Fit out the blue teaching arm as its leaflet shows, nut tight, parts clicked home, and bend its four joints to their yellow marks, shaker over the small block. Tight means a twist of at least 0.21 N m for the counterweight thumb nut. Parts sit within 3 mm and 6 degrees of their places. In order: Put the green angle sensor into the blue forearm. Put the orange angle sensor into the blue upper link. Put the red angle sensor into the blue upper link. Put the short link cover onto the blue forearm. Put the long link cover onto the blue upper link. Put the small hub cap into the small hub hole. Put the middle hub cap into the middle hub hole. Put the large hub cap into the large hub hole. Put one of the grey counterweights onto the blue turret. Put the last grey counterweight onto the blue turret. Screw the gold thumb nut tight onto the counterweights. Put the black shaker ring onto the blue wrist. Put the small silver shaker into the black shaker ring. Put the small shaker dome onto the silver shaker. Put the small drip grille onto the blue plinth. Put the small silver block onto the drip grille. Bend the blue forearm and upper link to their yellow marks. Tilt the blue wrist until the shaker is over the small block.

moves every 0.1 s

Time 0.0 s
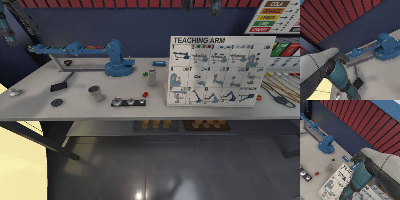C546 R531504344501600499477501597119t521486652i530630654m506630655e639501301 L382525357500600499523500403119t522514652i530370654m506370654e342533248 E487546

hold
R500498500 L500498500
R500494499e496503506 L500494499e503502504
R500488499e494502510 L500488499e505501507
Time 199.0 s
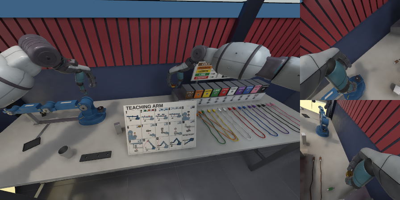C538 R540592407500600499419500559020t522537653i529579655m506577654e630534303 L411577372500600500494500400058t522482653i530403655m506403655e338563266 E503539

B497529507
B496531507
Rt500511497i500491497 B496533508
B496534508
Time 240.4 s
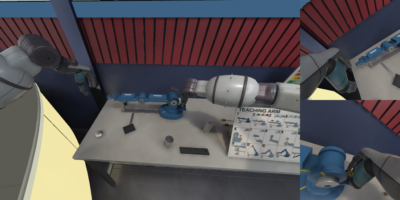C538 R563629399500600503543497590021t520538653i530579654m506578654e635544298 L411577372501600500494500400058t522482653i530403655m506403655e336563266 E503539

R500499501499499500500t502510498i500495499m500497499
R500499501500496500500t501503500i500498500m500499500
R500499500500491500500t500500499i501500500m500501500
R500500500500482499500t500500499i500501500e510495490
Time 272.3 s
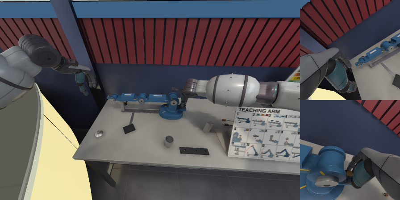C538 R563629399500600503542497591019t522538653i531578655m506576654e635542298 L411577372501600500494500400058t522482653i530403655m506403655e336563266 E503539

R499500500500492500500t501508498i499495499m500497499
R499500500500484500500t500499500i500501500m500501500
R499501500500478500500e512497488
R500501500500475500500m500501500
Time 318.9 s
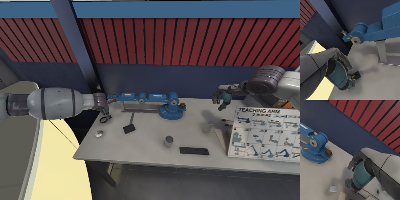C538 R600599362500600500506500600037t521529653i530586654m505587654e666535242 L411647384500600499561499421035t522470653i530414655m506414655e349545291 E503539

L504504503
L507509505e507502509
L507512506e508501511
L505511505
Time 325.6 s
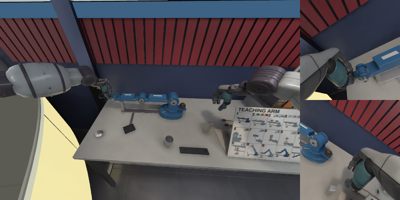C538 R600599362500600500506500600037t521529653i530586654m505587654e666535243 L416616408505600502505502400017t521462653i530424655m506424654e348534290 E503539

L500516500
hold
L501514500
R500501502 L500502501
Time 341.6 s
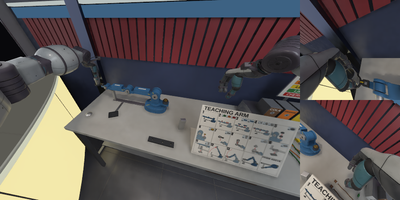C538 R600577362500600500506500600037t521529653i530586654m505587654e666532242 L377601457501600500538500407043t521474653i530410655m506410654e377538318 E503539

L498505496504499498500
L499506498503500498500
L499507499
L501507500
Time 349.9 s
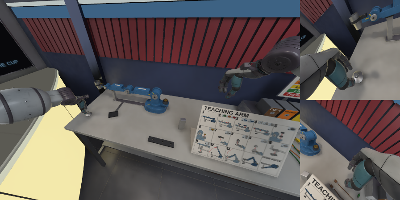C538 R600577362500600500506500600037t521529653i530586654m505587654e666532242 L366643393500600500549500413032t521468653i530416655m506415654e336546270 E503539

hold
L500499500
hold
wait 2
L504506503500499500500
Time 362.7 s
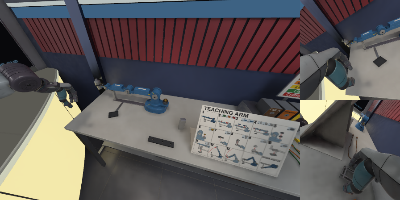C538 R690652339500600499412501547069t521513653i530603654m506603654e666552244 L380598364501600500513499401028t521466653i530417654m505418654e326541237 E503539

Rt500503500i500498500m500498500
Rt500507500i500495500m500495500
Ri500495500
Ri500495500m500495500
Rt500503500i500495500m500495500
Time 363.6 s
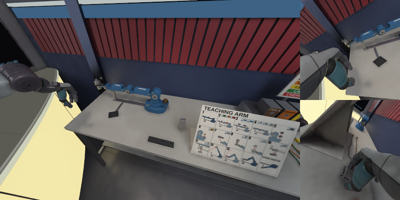C538 R690652339500600499412501547048t521523653i530592655m506592654e666552244 L380598364501600500513499401028t521466653i530417654m505418654e326541237 E503539

Rt500501500i500499500m501500500
Rt501507499i500497500m500499500
R500500500t501514498i500493499m500497499
Rt501517497i500490498m500495499
Rm500495498
Rt501517496i500488497m500492498
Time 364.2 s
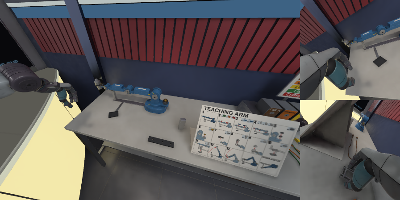C538 R690652339500600499412501547045t521525653i530590655m506591654e666552244 L380598364501600500513499401028t521466653i530417654m505418654e326541237 E503539

Rt501517497
hold
Ri499489498m500494499
hold
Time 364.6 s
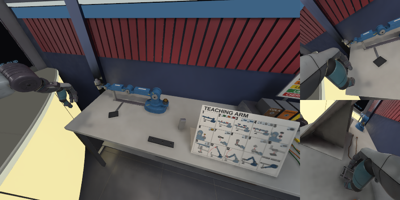C538 R690652339500600499412501547045t521524653i530589654m506590654e666552244 L380598364501600500513499401028t521466653i530417654m505418654e326541237 E503539

hold
R500500501
hold
hold
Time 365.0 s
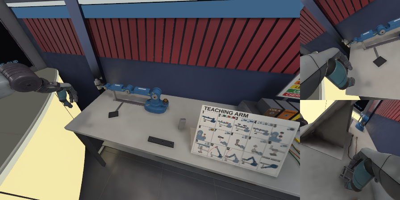C538 R690652339500600499412501547045t521525653i530590654m506590655e665552245 L380598364501600500513499401028t521466653i530417654m505418654e326541237 E503539

hold
R497488500500501500500
R493475501
R487466502500502500500
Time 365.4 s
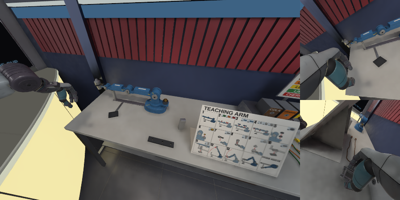C538 R688646339500600499412501548045t521525653i530590654m506590655e666550241 L380598364501600500513499401028t521466653i530417654m505418654e326541237 E503539

R480465504500502500500e505485481
R473462506500503500500e505486479
R468457507500504500500e505488477
R467454507500504501500
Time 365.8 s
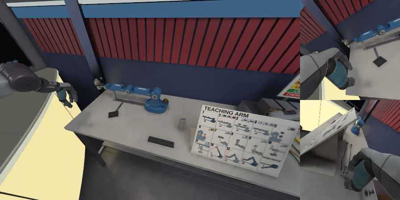C538 R677629342501600499415501552045t521525653i530590654m506590655e668544232 L380598364501600500513499401028t521466653i530417654m505418654e326541237 E503539

R466454507500504501500
R466454507500504501500
R466455507500504501500
R466455507500503501500
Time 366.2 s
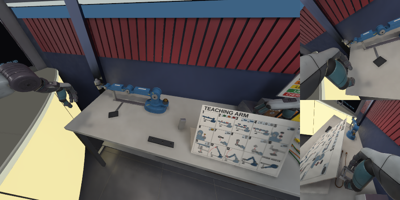C538 R663611345500600499418501557045t521525653i530590654m506590655e669542226 L380598364501600500513499401028t521466653i530417654m505418654e326541237 E503539

R465455507500503501500
R464456507500504501500
R463457508500504500500
R460460509500504500500
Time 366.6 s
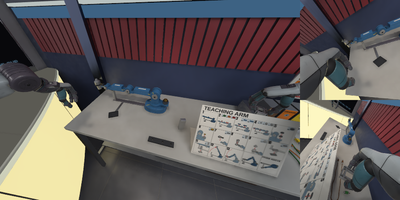C538 R648593348501600499421501561045t521525653i530590654m506590655e670540224 L380598364501600500513499401028t521466653i530417654m505418654e326541237 E503539

R456464509500504501500
R453468510500504501500e500492508
R452472510500504501500e499490511
R449476511500504500500
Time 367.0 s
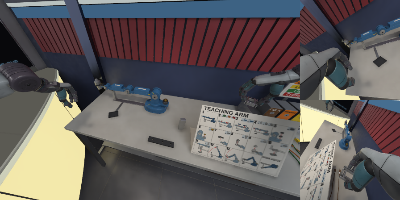C538 R628580352500600499425501566045t521525653i530590654m506590655e669537228 L380598364501600500513499401028t521466653i530417654m505418654e326541237 E503539

R447483510500504500500
R445487511501504501500
R445491511501504501500
R444495512500504501500e495490524
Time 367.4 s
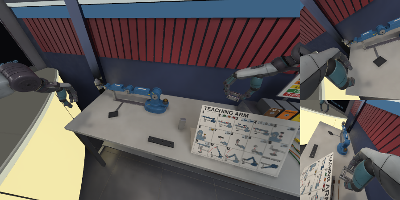C538 R606575357500600499429501571045t521525653i530590654m506590655e668534236 L380598364501600499513499401028t521466653i530417654m505418654e326541237 E503539

R444498512500504500500e493487527
R444499512501504500500
R443499511501504500500
R444501511500504501500
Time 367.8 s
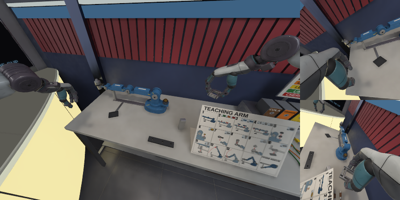C538 R583575362501600499434501575045t521525653i530590654m506590655e664530249 L380598364501600499513499401028t521466653i530417654m505418654e326541237 E503539

R444500512500504501500e486488536
R444500512501503500500e484484536
R444499512501503500500e482485537
R444499511501504500500e479485538
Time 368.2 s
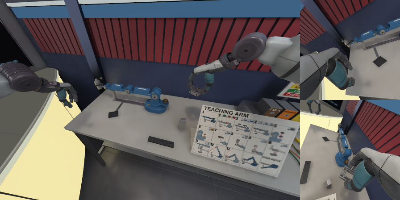C538 R560575366500600499437501578045t521525653i530590654m506590655e657524264 L380598364501600500513499401028t521466653i530417654m505418654e326541237 E503539

R447501510500504501500e478487537
R466499507e486493523
R488500503e495500509
R501499500e501501499
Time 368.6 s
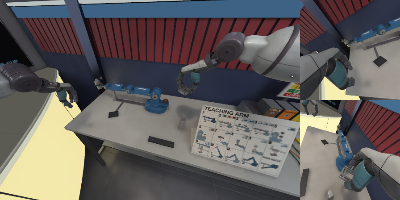C538 R548575368500600498440501580045t521525653i530590654m506590655e651520274 L380598364501600499513499401028t521466653i530417654m505418654e326541237 E503539

R503499499501500500500
hold
hold
hold
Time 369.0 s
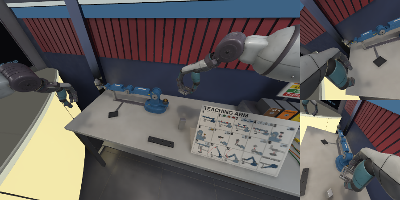C538 R548575369500600499440501580045t521525653i530590654m506590655e651520274 L380598364501600500513499401028t521466653i530417654m505418654e326541237 E503539

hold
R478500504500502500500
R456500509500503500500
R441500512500504500500e466484542
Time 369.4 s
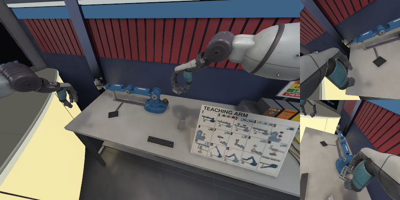C538 R536575371500600499442501581045t521525653i530590654m505590655e646519281 L380598364501600500513500401028t521466653i530417654m505418654e325541237 E503539

R441500513500504500500e464484540
R442500512501504500500e462487539
R444500511501504500500e460489538
R445501511501504500500e457489537
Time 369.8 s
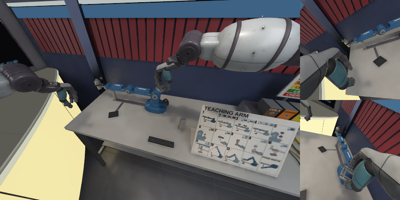C538 R513575376500600499447501585045t521525653i530590654m505590655e631513297 L380598364501600499513499401028t521466653i530417654m505418654e326541237 E503539

R444500511501504500500e455490535
R443504511501504500500e454493533
R443508511501504500500e451496532
R445512512501504500500e451500530
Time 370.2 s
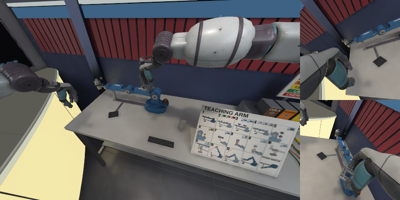C538 R490577381501600499452501588045t521525653i530590654m505590655e612510311 L380598364501600499513499401028t521466653i530417654m505418654e326541237 E503539

R447517511500504501500e450503528
R449523510500504501500t500517497i500489498m500493498e452506525
R451526510501504501500
R453532510501504500500
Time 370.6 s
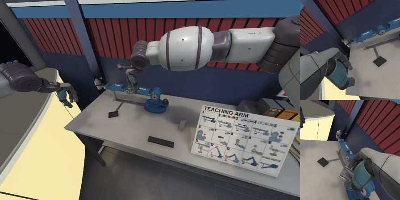C538 R469587385500600498457501590045t521525653i530590654m505590655e591512322 L380598364501600499513499401028t521466653i530417654m505418654e326541237 E503539

R455536510501504500500e454518519
R458539509501504500500e457520516
R462542508501504500500e458523514
R465545507501504500500e460527512
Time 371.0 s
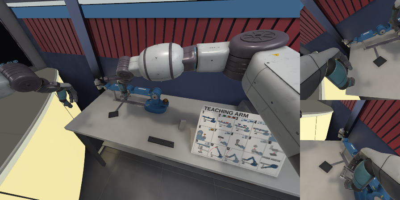C538 R452603388501600498463502593045t521525653i530590654m505590655e572521329 L380598364501600499513499401028t521466653i530417654m505418654e326541237 E503539

R466545507501504501500e461527510
R465546507501504501500
R465546507501504500500
R466546507501504500500e457531504
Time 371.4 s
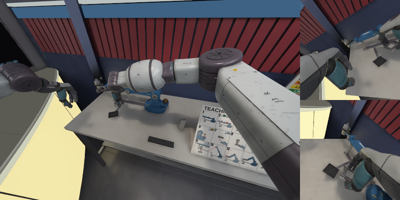C538 R438621391500600498468502595045t521525653i530590654m505590655e555533332 L380598364501600499513499401028t521466653i530417654m505418654e326541237 E503539

R466545508502504500500e460540501
R467544507502504500500e466558498
R470543506501504500500e470569495
R476536506e476560492
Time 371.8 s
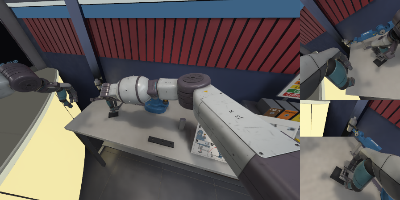C538 R424638394500600499473502596045t521525653i530590654m505590655e540554332 L380598364501600499513499401028t521466653i530417654m505418654e326541237 E503539

R482529505501502501500e481546491
R489523503e487536491
R495522501501501500500e492532492
R499514501e497521495
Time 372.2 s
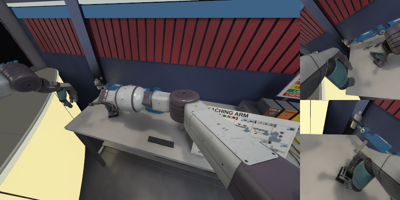C538 R420648395500600499475501597045t521525653i530590654m505590655e533570328 L380598364501600500513499401028t521466653i530417654m505418654e326541237 E503539

hold
hold
hold
hold
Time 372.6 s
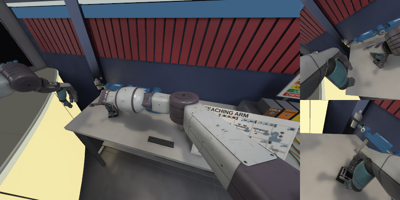C538 R420648395500600500475500597045t521525653i530590654m505590655e533572328 L380598364501600500513499401028t521466653i530417654m505418654e326541237 E503539

hold
R501501500t502518497
R501504500e502507498
R501506500500500501500e502511497
R501506500e502513497
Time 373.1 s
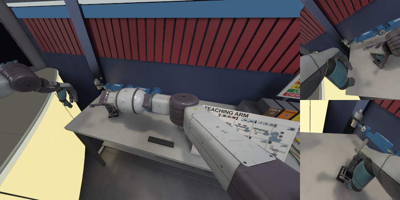C538 R420650395500600499475500597045t521525653i530590654m505590655e534575327 L380598364501600499513499401028t521466653i530417654m505418654e326541237 E503539

R501504501e501512497
R500506499e500510497
R500505500
R500506500
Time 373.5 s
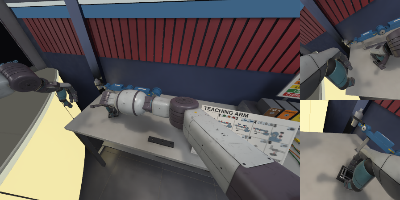C538 R420651395499600500475500597045t521525653i530590654m505590654e534578326 L380598364501600500513500401028t521466653i530417654m505418654e326541237 E503539

R500507500
R500500500500500500500
hold
hold
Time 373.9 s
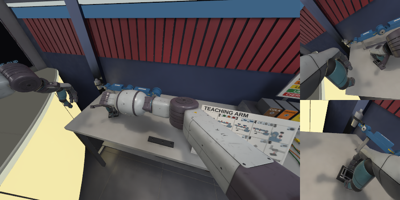C538 R420651395499600500474499597045t521525653i530590654m505590654e534578326 L380598364501600499513499401028t521466653i530417654m505418654e326541237 E503539

hold
hold
hold
R500501500t500513498i500492499m501495499
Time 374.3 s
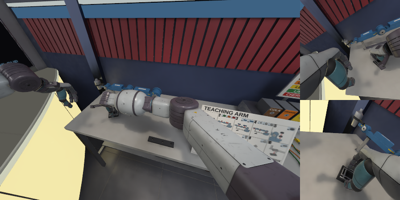C538 R420651395499600500475500597045t521525653i530590654m505590654e534578326 L380598364501600500513499401028t521466653i530417654m505418654e326541237 E503539

R500501500499500500500t500504500i500497500m500498500
Rt500499500i500501500m499500500
Rm500501500
Ri500501500m500501500
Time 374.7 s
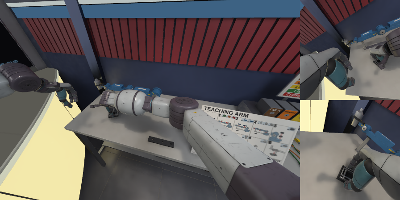C538 R420651395500600499474501597048t521522653i530591655m505591654e534578326 L380598364501600500513499401028t521466653i530417654m505418654e326541237 E503539

Rt500499500i500501500m500501500
Rt500497500i500503500m500503500
Rt500494500i500507500m500507500
hold
Rt500498500
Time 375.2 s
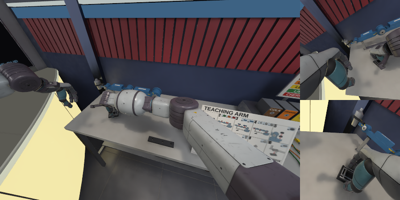C538 R420651395499600499475501597059t521518653i530597655m505597654e534578326 L380598364501600500513499401028t521466653i530417654m505418654e326541237 E503539

Ri500501500m501501500
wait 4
R500499500
R501498500
R503491499
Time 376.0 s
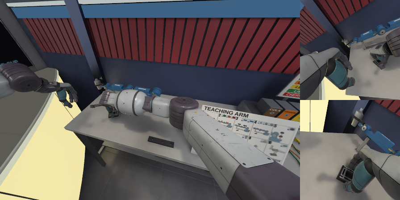C538 R420650395499600499475501597060t521517653i530598655m506598654e534578326 L380598364501600500513499401028t521466653i530417654m505418654e326541237 E503539

R505485498t501502500i500498500m500499500
R510482497t501506500i500495500m500495500
R516485496500501500500i500495500m500492500
R525488494500502500500t500505500i500494500m500495500e527493504
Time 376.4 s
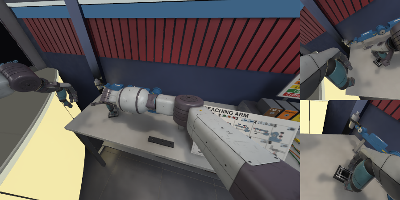C538 R424644394499600500475500597051t522522654i530594655m506594654e540576328 L380598364501600500513499401028t521466653i530417654m505418654e326541237 E503539

R532490492500502500500t500504500i500494500m500495500e535493504
R543489490499502500500t500504500e545494502
R551488487499503500500t500501500i500498500m500499500e552495500
R556486487499503500500t500507499i500495499m500498500e556493498
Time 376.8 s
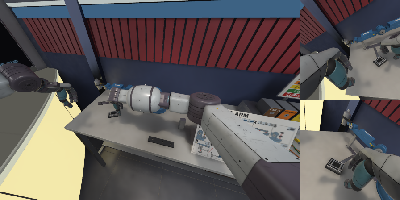C538 R441640390499600500478500598042t522526654i530588655m506589654e558573328 L380598364501600500513500401028t521466653i530417654m505418654e326541237 E503539

R556488485499503500500t499501500i500499500m499500500e556494495
R557489485499503499500t499501500i500501500m500499500e555494492
R557489486499503499500e554493489
R557491486498503499500e553493487
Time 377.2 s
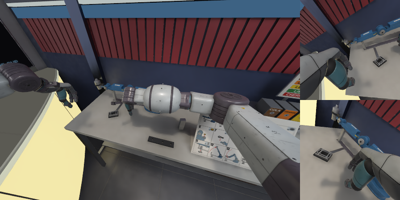C538 R464634384499600501483499598039t521528653i530588655m506588654e581571325 L380598364501600500513500401028t521466653i530417654m505418654e326541237 E503539

R557492485498504500500e552493484
R557492485499504499500e552493481
R558492485499503499500e551492479
R558493485499503499500e550492476
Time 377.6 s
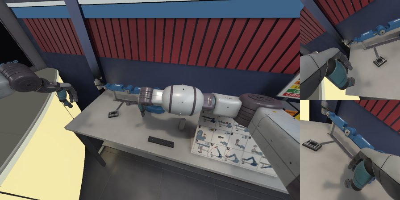C538 R487631378499600500487500599039t521528653i530588655m506588654e602568318 L380598364501600500513500401028t521466653i530417654m505418654e326541237 E503539

R558492485499503500500e550492473
R557491486499503500500e548490471
R557493485498503500500e547491469
R557492486499504499500e545489467
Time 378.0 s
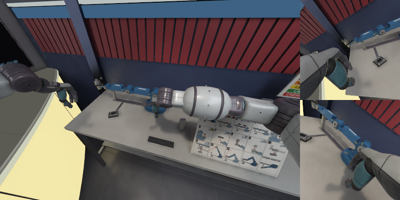C538 R511628372499600500492500600039t521528653i530588655m506588654e623565306 L380598364501600500513499401028t521466653i530417654m505418654e326541237 E503539

R557491486499504499500e544489464
R557491486499503500500e542488461
R557492485499503500500e541488459
R554493486499503500500e536489459
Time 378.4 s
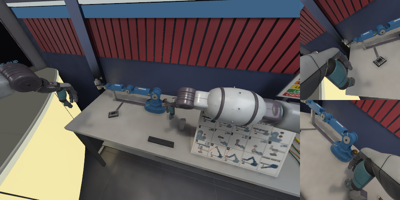C538 R534624366499600500497500600039t521528653i530588655m506588654e641560290 L380598364501600500513499401028t521466653i530417654m505418654e326541237 E503539

R548493488499503499500e530490463
R537494491e522491470
R526498493500501500500e515495478
R516501496500501500500
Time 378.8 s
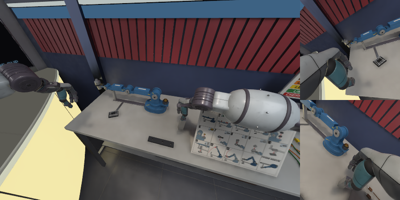C538 R550622362499600500499500600039t521528653i530588655m506588654e651557277 L380598364501600500513500401028t521466653i530417654m505418654e326541237 E503539

R511504497
R507507499
R505509499
R502507499
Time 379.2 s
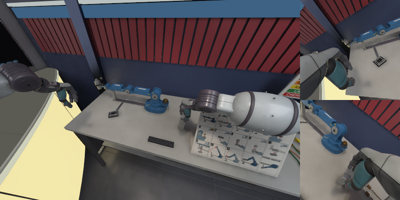C538 R554624360499600499500501600039t521528653i530588655m506588654e653557273 L380598364501600500513499401028t521466653i530417654m505418654e326541237 E503539

R501502500500501500500
hold
hold
R499508501500499500500
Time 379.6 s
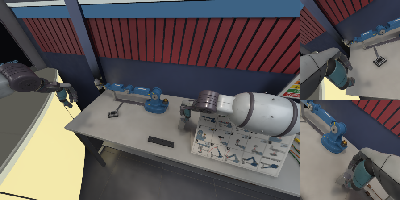C538 R554625360499600499501501600039t521528653i530588655m506588654e653558273 L380598364501600500513499401028t521466653i530417654m505418654e326541237 E503539

R499516502500498499500
R500519501500498499500
R500516501
R500514500
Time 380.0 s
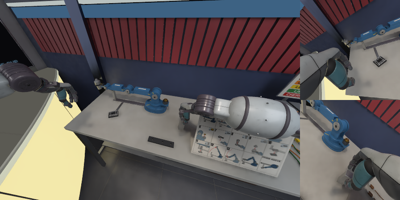C538 R554631361500600499499501600039t521528653i530588655m506588654e652560274 L380598364501600500513499401028t521466653i530417654m505418654e326541237 E503539

R499513499e499503500
R500509500
R500503501
hold
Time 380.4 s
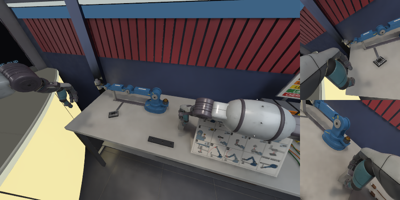C538 R554635361500600499499501600039t521528653i530588655m506588654e652562274 L380598364501600500513499401028t521466653i530417654m505418654e326541237 E503539

Rt500502500i500498500m500499500
Rt500505500i500495500m500495500
Rt500505500i500495500
Rt500505500i500495500m500495500
